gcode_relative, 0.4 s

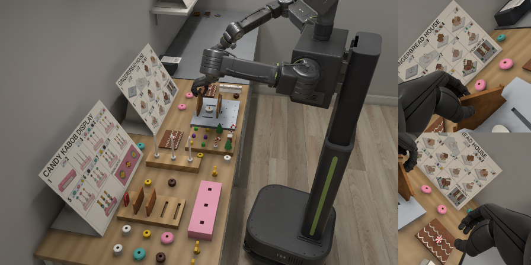R 560 -221 163, 0 0 -100, 94 34 0, 17, tips 13 25 104, 20 54 105, 5 54 105, -8 34 56, -18 33 50. L 545 6 113, 8 2 -100, -99 -15 -8, 16, tips 13 -26 104, 19 -54 106, 4 -54 106, -8 -34 56, -18 -33 50. Base. Camera -25 1277 969, 33 -72 -62, -91 -41 -1

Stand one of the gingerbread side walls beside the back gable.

T1 G91 G1 X0.0 Y0.0 Z0.0 A0.0 B0.0 C0.0 S17.3
T2 G91 G1 X-1.0 Y0.8 Z13.2 A0.0 B0.0 C0.0 S17.2
